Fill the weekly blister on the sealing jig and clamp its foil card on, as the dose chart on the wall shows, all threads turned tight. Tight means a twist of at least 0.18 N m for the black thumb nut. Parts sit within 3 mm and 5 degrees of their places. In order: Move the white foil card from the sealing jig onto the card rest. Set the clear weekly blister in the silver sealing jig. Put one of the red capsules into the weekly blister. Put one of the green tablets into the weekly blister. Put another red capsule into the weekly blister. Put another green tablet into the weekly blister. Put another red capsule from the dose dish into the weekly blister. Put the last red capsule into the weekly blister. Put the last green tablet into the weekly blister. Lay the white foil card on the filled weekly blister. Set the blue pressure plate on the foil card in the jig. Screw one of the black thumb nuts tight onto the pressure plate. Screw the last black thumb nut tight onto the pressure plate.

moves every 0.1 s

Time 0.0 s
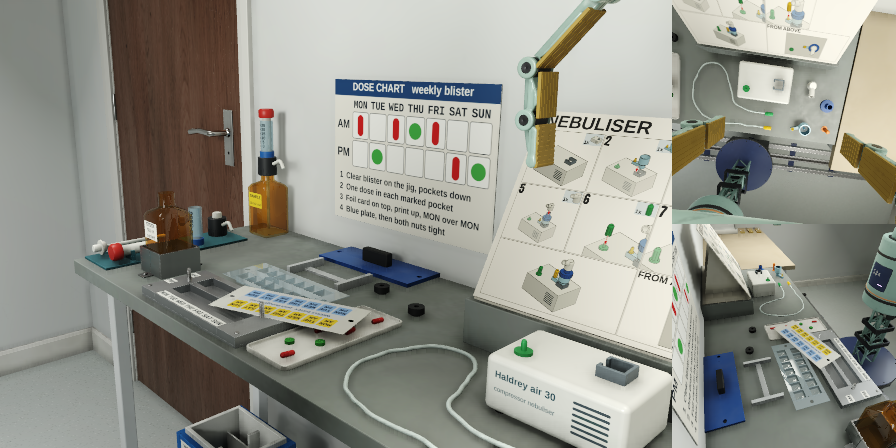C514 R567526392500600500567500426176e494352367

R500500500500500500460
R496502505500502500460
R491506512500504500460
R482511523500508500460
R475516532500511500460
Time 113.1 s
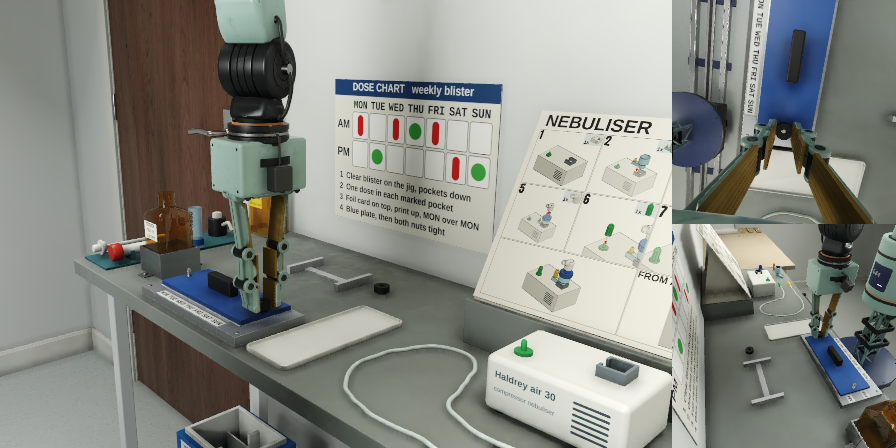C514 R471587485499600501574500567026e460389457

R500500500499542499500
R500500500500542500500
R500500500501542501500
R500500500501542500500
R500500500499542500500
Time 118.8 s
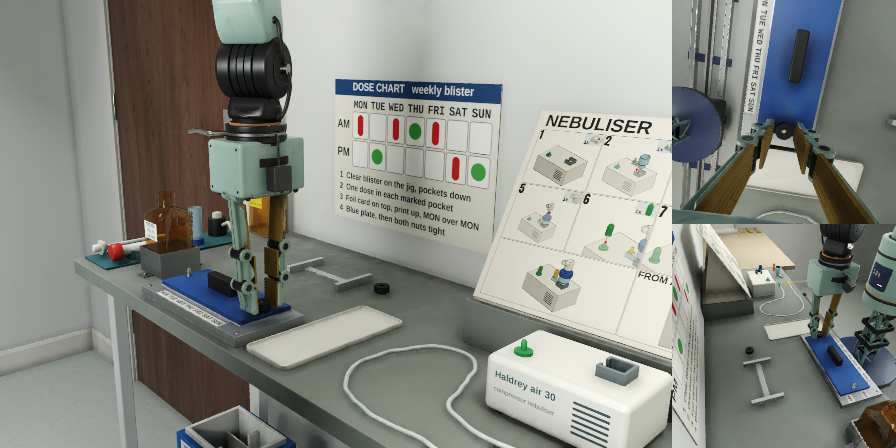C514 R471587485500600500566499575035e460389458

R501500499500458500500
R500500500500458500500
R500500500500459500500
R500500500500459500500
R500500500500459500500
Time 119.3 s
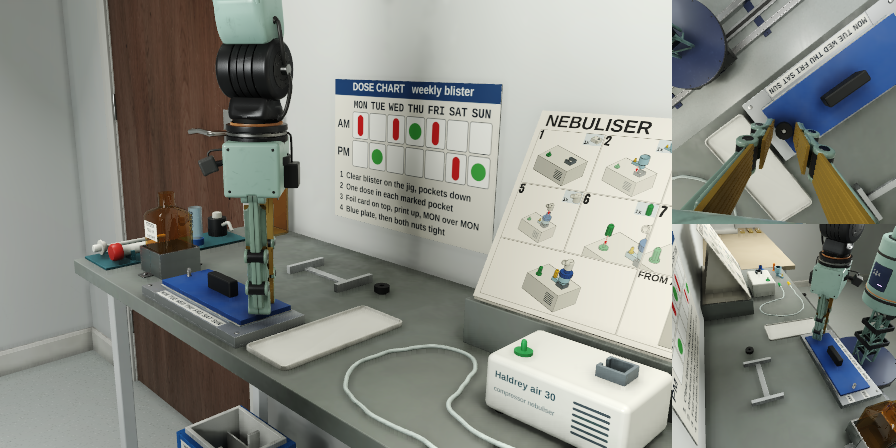C514 R471588485500600500504500600035e460389458

R500500500500458500500
R500500500500458500500
R500500500500458500500
R500500500500459500500
R500500500500469500500
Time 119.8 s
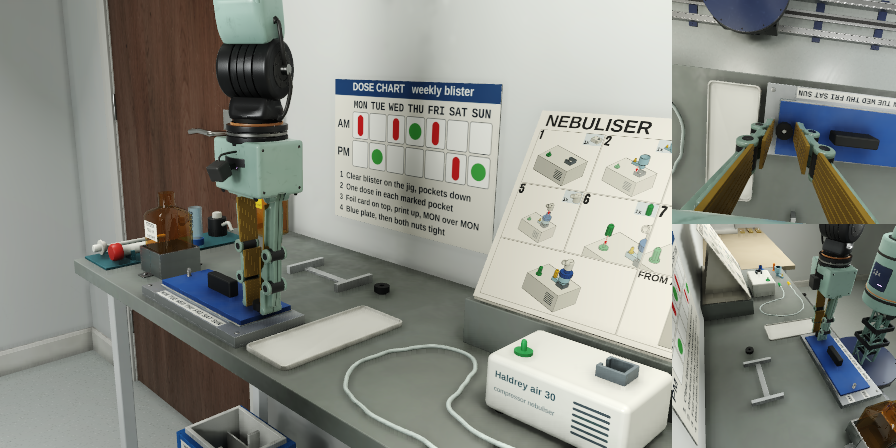C514 R471587485500600500429500570035e460389458

R500500500500485500500
hold
hold
R500500500500501500485
hold
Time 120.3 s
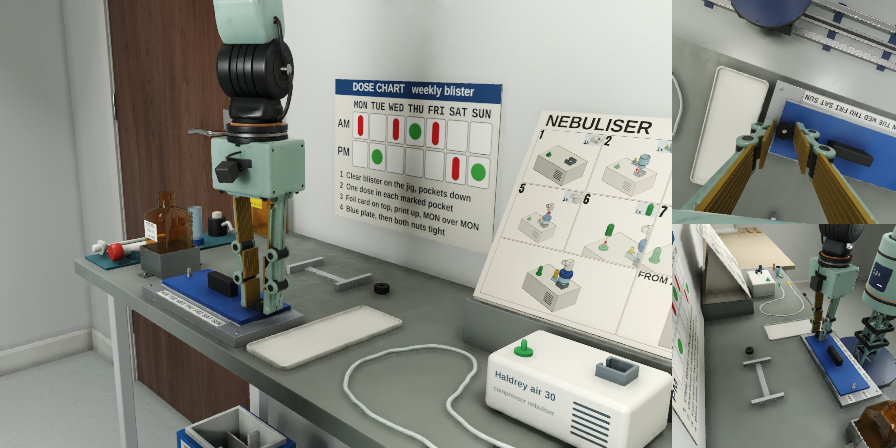C514 R471587485500600500420500560034e460389458

hold
hold
hold
R500500500500511500492
R500500500500527500500
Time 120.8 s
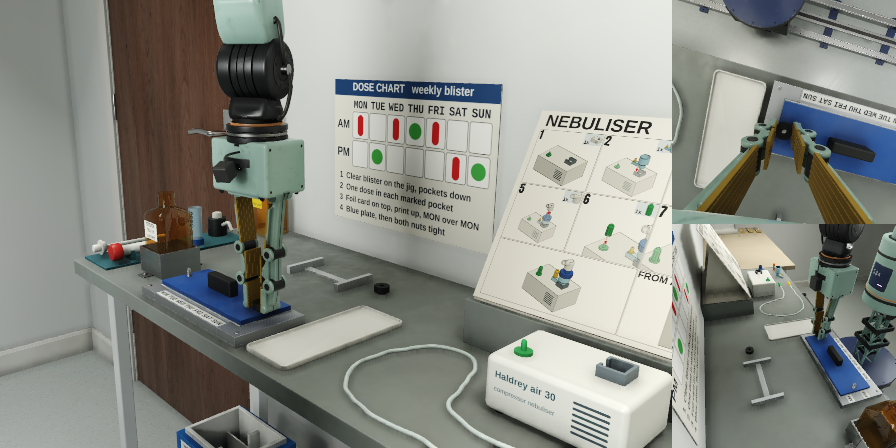C514 R471588485500600500427500569025e460389458

R500500500500538500500
R500500500500542500500
R500500500500543500500
R500500500500543500500
R500500500500543500500
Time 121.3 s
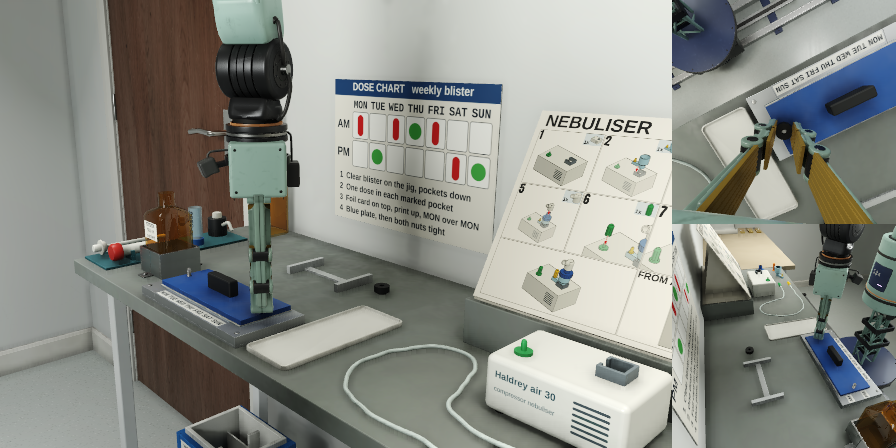C514 R471588485500600500487500599025e460389458

R500500500500543500500
R500500500500543500500
R500500500500542500500
R500500500500542500500
R500500500500543500500
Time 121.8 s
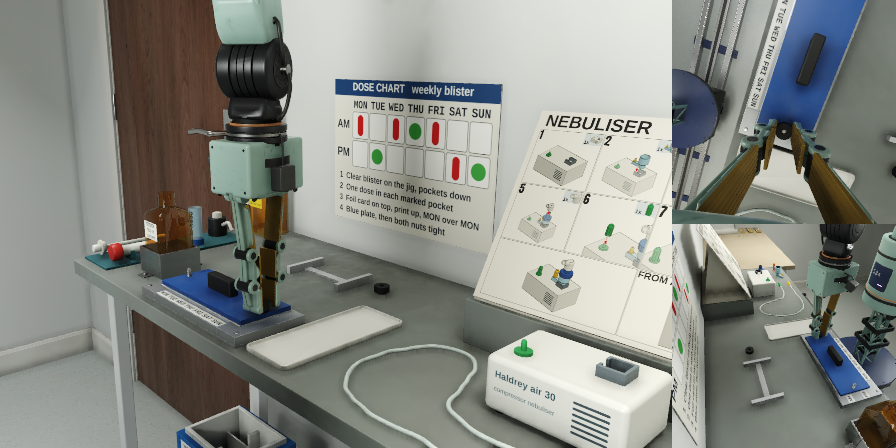C514 R471588485500600500566500575025e460389458

R500500500500543500500
R500500500500540500500
R500500500500530500500
R500500500500520500500
R500500500500515500500
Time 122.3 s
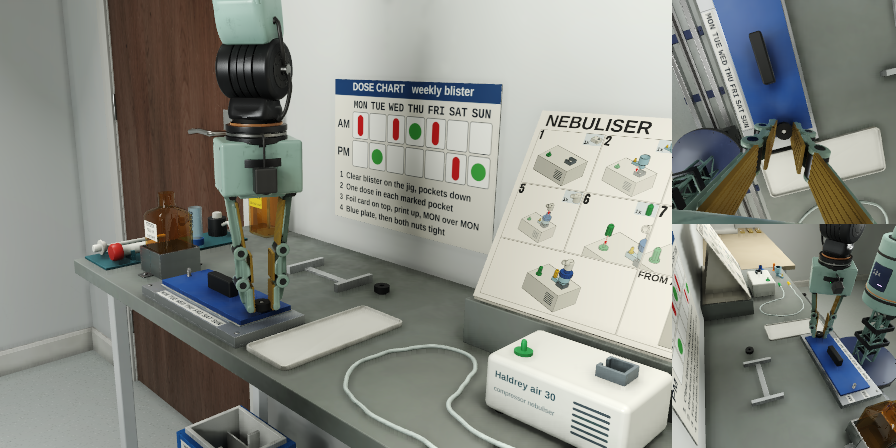C514 R471588485500600500595500532025e460389458

R500500500500514500500
R500500500500513500500
R500500500500514500500
R500500500500514500500
R500500500500516500500
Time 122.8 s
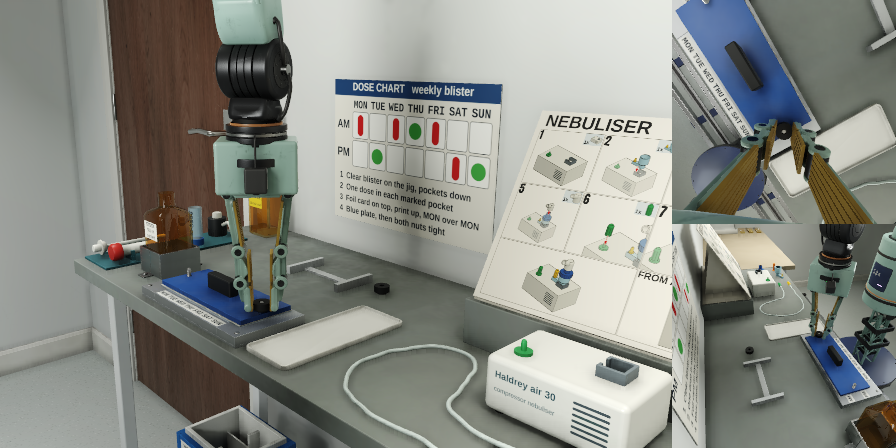C514 R471588485500600500600500504025e460389458

R500500500501525500500
R500500500501536500500
R500500500500542500500
R500500500500542501500
R500500500500542501500
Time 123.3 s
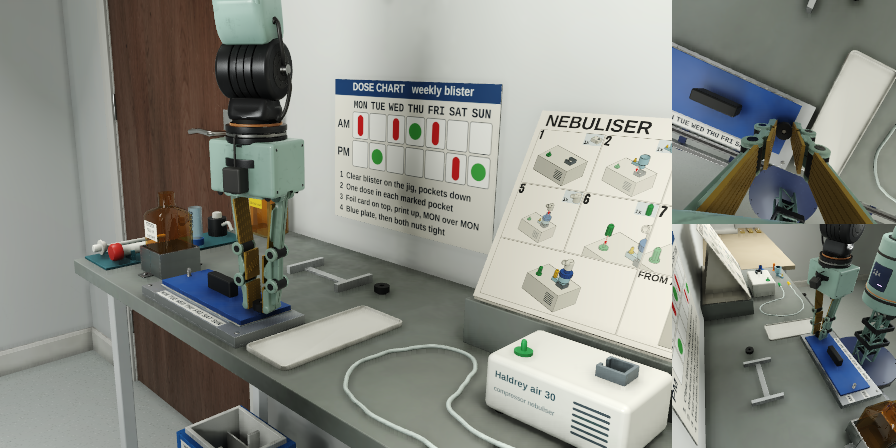C514 R471588485500600500581500442025e460389458

R500500500500543500500
R500500500500543500500
R500500500500543501500
R500500500500542501500
R500500500500542500500
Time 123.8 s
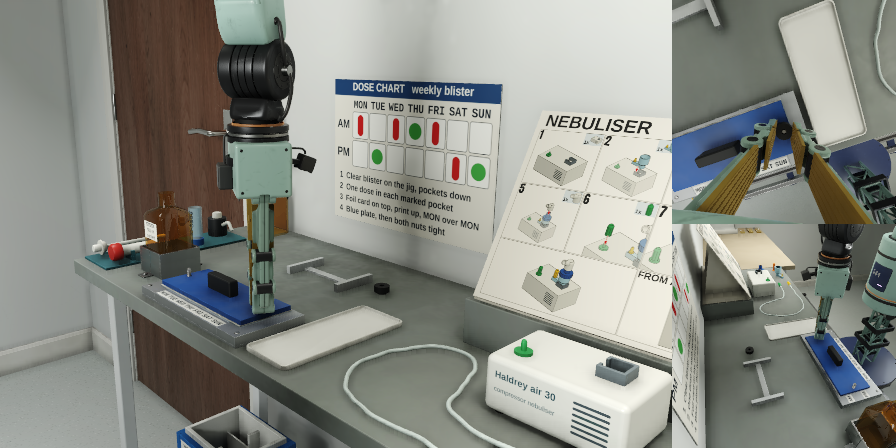C514 R471588485499600500525500403025e460389458

R500500500500543499500
R500500500500543500500
R500500500501542501500
R500500500501542500500
R500500500499543499500
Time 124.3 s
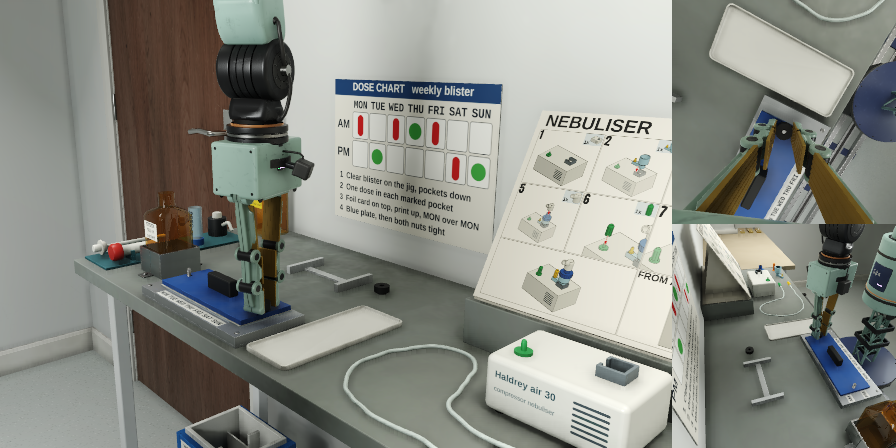C514 R471588485500600501452501413026e460389458

R499500500500489501500
R500500500501471501490
R500500500502472500490
R500500500501490500490
hold
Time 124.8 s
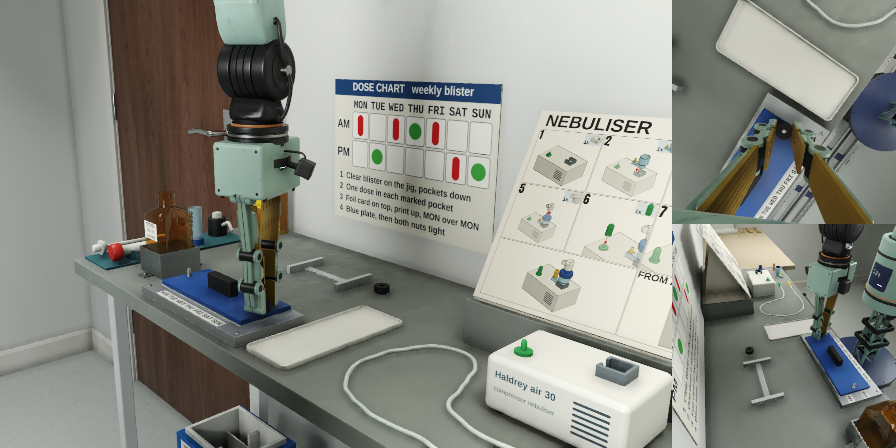C514 R471588485499600501460501408025e461389457

R500500500500506500500
R500500500500520501500
R500500500500533501500
R500500500499540501500
R500500500499541500490
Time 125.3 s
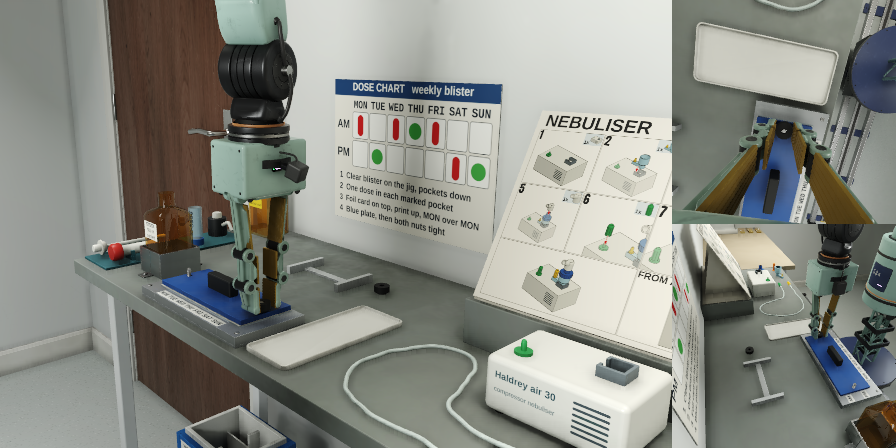C514 R471588485498600501425499434028e461389457

R500500500499541500490
R499500500500535500490
R500500500500520500500
hold
hold
hold
